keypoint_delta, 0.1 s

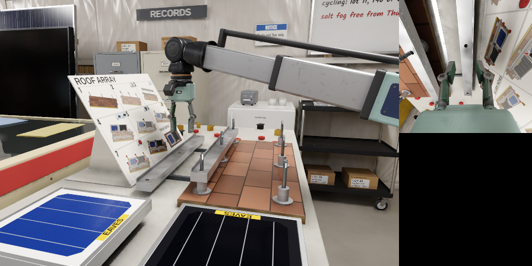R -53 171 835, 1 100 0, -96 1 27, 44. Base. Camera 1157, 0 22 98, 100 0 0

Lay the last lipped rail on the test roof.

R498531501499500500499500500 B500500500
